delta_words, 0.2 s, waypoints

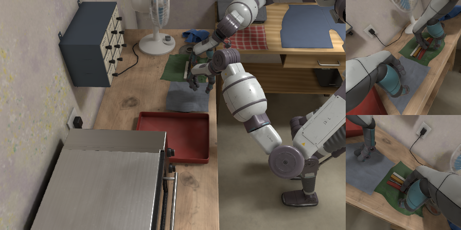R 108 1001 1247, 0 100 1, -100 0 8, 28, tips 22 34 153, 30 82 155, 6 82 154. L 95 970 1053, 0 100 0, 83 -1 -56, 38, tips 21 -29 154, 30 -87 155, 6 -86 154. Base. Camera 1855, -3 74 67, 100 4 0

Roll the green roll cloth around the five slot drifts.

R left 1 down 2 close 1t500501500i500500501m500500500 L right 0 tipaway 0 open 1t500500500i501500500m500500500 B500500500
